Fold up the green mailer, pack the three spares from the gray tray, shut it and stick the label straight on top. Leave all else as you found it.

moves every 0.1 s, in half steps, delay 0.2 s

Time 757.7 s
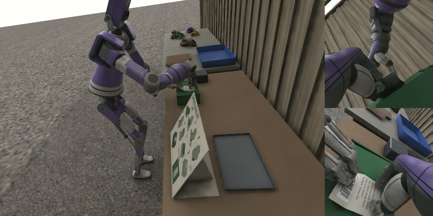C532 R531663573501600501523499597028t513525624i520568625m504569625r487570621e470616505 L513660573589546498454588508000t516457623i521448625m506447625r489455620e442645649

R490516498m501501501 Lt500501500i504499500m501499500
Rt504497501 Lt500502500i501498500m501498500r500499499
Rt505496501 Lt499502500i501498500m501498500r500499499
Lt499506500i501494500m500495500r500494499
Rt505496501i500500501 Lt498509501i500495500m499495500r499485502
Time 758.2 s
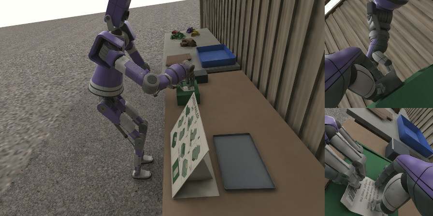C532 R529663573501600500523499597029t513526624i521570625m505569625r487570621e468616504 L514660573589546499454588508000t517459623i522445625m506445625r488451621e442645649

Rt505496501 Lt498510501i499496500m498496500r500487501
Rt505496501i500499500m499502501 Lt498509502i499498500m499497500r500492501
Lt498509501i499497500m499497500
Lt498508501
Rt502497501 Lt498506501
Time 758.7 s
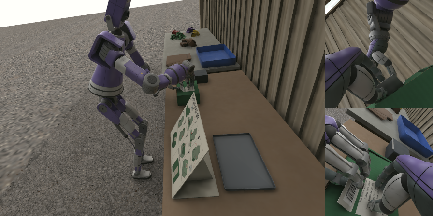C532 R529663573501600501523499597030t516524624i521570626m504569625r487570621e468616504 L514660573589546498454588508014t516468624i521439625m505439625r488437622e442645648

hold
Lt497503501
Rt501497501
Rm500502501 Lt498503500i500501500m500501500r500501500
L499502502499500502500t500496499r500505500
Rt500497500 L497500501t501488497i500505498m500503499
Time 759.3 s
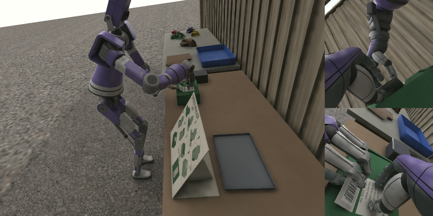C532 R529663573501600500523500597030t516524625i521569625m504569625r487570621e468616504 L514660573589546498454588508020t515472624i521437625m504437625r488437622e442645648

L493498501501500503500t501480494i500509497m500504498
L489496500t501479493i500509497m500504498
Rt499498500 L486494498499500502500t501483494i500506498m500504499r500501500
L486496498t500495498i500503499m500502500r500502500e500498504
Ri499500500 L492496499501500503500t499507503i500500501m500499502
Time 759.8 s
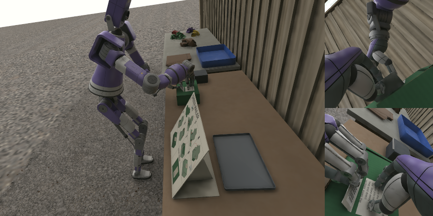C532 R529663573500600500523500597030t517524624i521569625m504569625r487570621e468616504 L512660574588548499452587508000t516456620i521444623m504442623r488442622e441645649

Rt498498500m500503501 L491496501501502503500t499508503i500499501r500502500
L487498501500502504500r500502500
Ri500501500 L485500500500500504500t499507502i500495501m500497500r500495500
Rt499503500i500498500m500500501 L485498500500500504500m500497500r500494500
Rt499508499i500496499m500498500 L487498501500500504500
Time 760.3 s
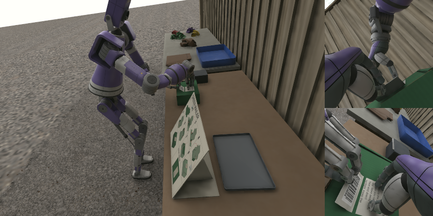C532 R528663573500600501523499597030t516523624i521569625m504569625r487570621e468616504 L509659574586551498450586508006t515463623i521443624m504441625r488444622e441645650

Rt500512498i500494499m500497500 L493500501
Rt499511498
Rt500506499i500499500m500498500
R501500498500500500500t499502500m500498500r500492500
hold
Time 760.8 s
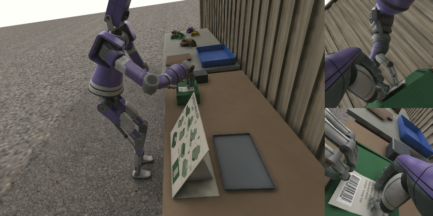C532 R528663573501600501523499597020t516530623i521563624m504568624r487570621e468616504 L507659574585553499448585508014t515467624i521439625m504439625r488438622e439645651

Ri500501500m500500501r500497500
Rt500501499m500501500r500506500
hold
R500504500t500492502i500505501m500503501r500504500 L497500501
R498508499499500502500
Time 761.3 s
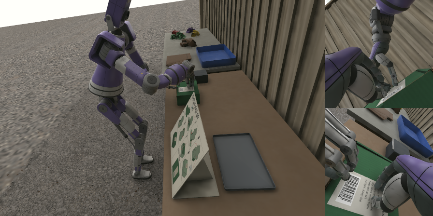C532 R529663573501600501523499597018t515532623i521565624m504566625r487566621e468616503 L507659574585552499448585508014t515467624i521439625m504439625r488438622e439645651

R496510498 L496502500
R494512498t499494501m500503501 L497502501
Rt500493501
Rt500493501i501502501
Rt500492501m500503501
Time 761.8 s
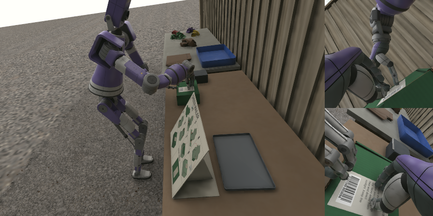C532 R528663573500600501523499597025t515528624i521569625m504568625r487570622e468616504 L506659574585553499448585508014t515467624i521439625m504439625r488438622e439645651

R490512498 L485494500501500503500t500506500i500494500m500494500r500494500
R478514500t500493501m500503501 L454482502500500504500t500512500i500488500m500488500r500490500
R468514499 L436472516499502508500t500516500i500484500m500484500r500488500
R461514499i500501500 L446470540500504511500t500518500i500483500m500483500r500485500
R461514499t503497501 L470472565499506513500t500518500i500483500m500483500r500485501e487474577
R461512501 L486474588498508514500t500518500i500483500m500483500r500483501e496456601
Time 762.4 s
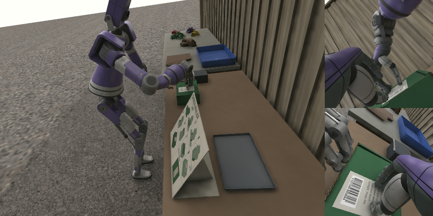C532 R526663574501600501523499597033t513523624i521570626m504570625r487570622e466617502 L498656575583555498445583508036t515478624i521427625m504427625r488429622e434646654

R461512501t504499500 L494474600497508516500t500518500i500483500m500483500r500480500e496440616
R461512501t505500500m501500500 L497474603497508516500t501517498i500484499m500483500r500481499e494424617
R466512498t505501500i500499499 L497474603496510514500r500486499e492408616
R477512499t504501500 L497474603496510509500e487392612
R487500501t503501500 L498482582496508505500t500502500e486408583
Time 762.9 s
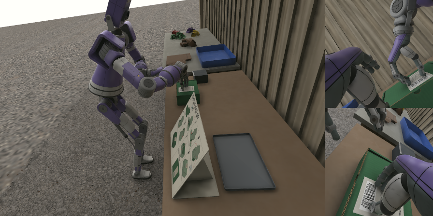C532 R518663574501600500523500597034t513521625i521570626m504571625r487570622e462619497 L493650594576565492436576511088t515505625i521402625m504402625r488403623e432633680

R492478499t503501500 L500490541e492450540
R496458485502502501500t500494500i500507501m500508501r500508500
R498450460504508500500t498489500i500513501m499513500r500513500
R493458434507514499500t498484500i500517500m499516500r500514500
R491460418508518497500t498483500i500517500m500516500r500517500
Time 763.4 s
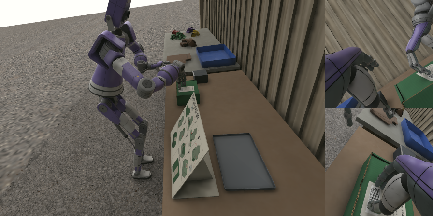C532 R514659573500600500523500597035t517521624i521571625m505572626r487572622e461618495 L493645613571569485432572513096t515512623i521395624m504394625r488393622e429616697

R492462412510518498500t499482500i500517500m500516500r500516500
R491464409510518498500t500483499i500514500m500517500r500515500
R492464407510520498500t500487498i500510499m500513499r500513500
R490466411508520497500i500507498r500509500
R493472430508516497500
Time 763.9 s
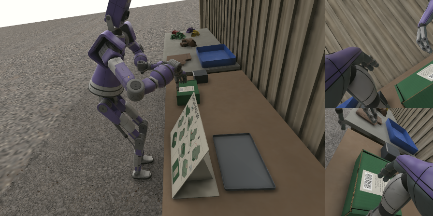C532 R512648553503600508537492592089t515494625i521599626m504599626r487598622e448611478 L493646613571569486432572513096t515512623i521395624m504394625r488393622e429616697

R499486462m500501500 L499500502
hold
R501502503
hold
hold
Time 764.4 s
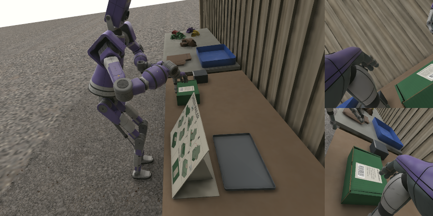C532 R510643539506599513547486587096t515488623i521606624m504606625r487606622e438604469 L492645613571569486432572513096t515512623i521395624m504394625r488393622e429616697

hold
hold
hold
hold
hold
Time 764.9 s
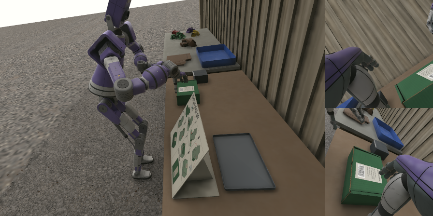C532 R510643539506599512547486587096t515488623i521606624m504606625r487606622e438604470 L492645613571569486432572513096t515512623i521395624m504394625r488393622e429616697

hold
hold
hold
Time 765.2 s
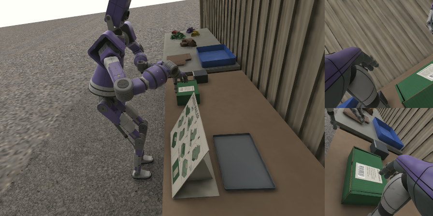C532 R510643539506599512547486587096t515488623i521606624m504606625r487606622e438604470 L492645613571569486432572513096t515512623i521395624m504394625r488393622e429616697

hold
hold
hold
hold
hold
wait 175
done
